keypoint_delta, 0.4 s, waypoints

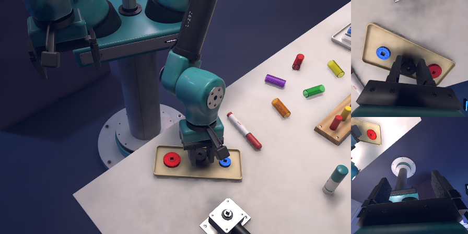R -212 425 501, 0 100 0, -95 0 -32, 94. L 61 677 452, 4 97 -23, -98 -1 -19, 35. Camera 1510, 0 76 65, 100 0 0

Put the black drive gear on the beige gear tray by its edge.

R500500500 L500512499534501508465500495
